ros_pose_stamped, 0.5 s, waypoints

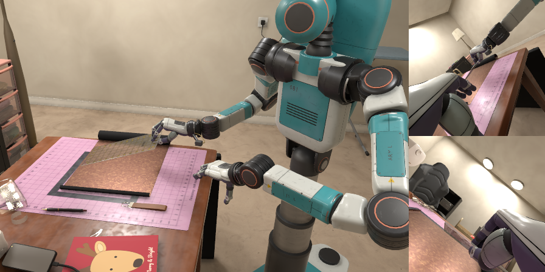R 320 -463 851, 55 -46 -70, 53 -45 71, 0, tips 14 40 121, 17 54 120, 4 54 121, -12 53 117, -27 55 107. L 330 -88 854, 2 -34 -94, -7 94 -34, 93, tips 15 9 122, 21 -103 119, 4 -105 123, -13 -106 119, -28 -102 98. Camera 926 581 1478, -56 -69 -45, -79 62 4
right_pose: {position: {x: 0.3195, y: -0.4628, z: 0.8506}, orientation: {x: 0.837, y: 0.386, z: 0.163, w: 0.351}}
right_gripper: {position: 0.0000}
right_thumb: {thumb_x: 0.0141, thumb_y: 0.0405, thumb_z: 0.1213}
right_index: {index_x: 0.0174, index_y: 0.0536, index_z: 0.1203}
right_middle: {middle_x: 0.0042, middle_y: 0.0540, middle_z: 0.1211}
right_ring: {ring_x: -0.0118, ring_y: 0.0527, ring_z: 0.1173}
right_little: {little_x: -0.0273, little_y: 0.0546, little_z: 0.1071}
left_pose: {position: {x: 0.3298, y: -0.0880, z: 0.8540}, orientation: {x: -0.034, y: 0.984, z: -0.172, w: 0.006}}
left_gripper: {position: 0.0931}
left_thumb: {thumb_x: 0.0152, thumb_y: 0.0095, thumb_z: 0.1220}
left_index: {index_x: 0.0213, index_y: -0.1034, index_z: 0.1191}
left_middle: {middle_x: 0.0040, middle_y: -0.1049, middle_z: 0.1229}
left_ring: {ring_x: -0.0126, ring_y: -0.1056, ring_z: 0.1194}
left_little: {little_x: -0.0284, little_y: -0.1015, little_z: 0.0984}

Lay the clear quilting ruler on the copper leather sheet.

right_pose: {position: {x: 0.3094, y: -0.4554, z: 0.7904}, orientation: {x: 0.859, y: 0.400, z: 0.137, w: 0.290}}
right_thumb: {thumb_x: 0.0189, thumb_y: 0.0659, thumb_z: 0.1075}
right_index: {index_x: 0.0203, index_y: 0.0418, index_z: 0.1164}
right_middle: {middle_x: 0.0048, middle_y: 0.0486, middle_z: 0.1186}
right_ring: {ring_x: -0.0117, ring_y: 0.0512, ring_z: 0.1169}
right_little: {little_x: -0.0273, little_y: 0.0533, little_z: 0.1071}
left_pose: {position: {x: 0.3301, y: -0.0880, z: 0.8540}, orientation: {x: -0.034, y: 0.985, z: -0.172, w: 0.006}}
left_thumb: {thumb_x: 0.0150, thumb_y: 0.0094, thumb_z: 0.1219}
